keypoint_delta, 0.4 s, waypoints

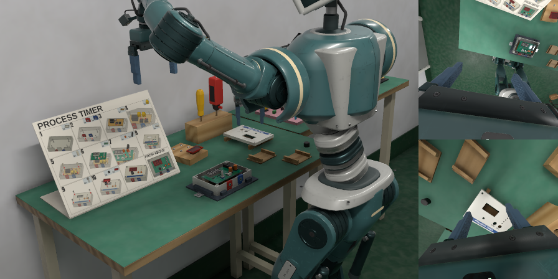R 119 716 1881, 0 100 -1, -100 0 -9, 75. L -153 379 1362, 0 100 0, 71 0 71, 110. Base. Camera 818, -2 38 92, 100 4 0

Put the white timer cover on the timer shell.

R520516556480501549518500451 L500500500 B500500500
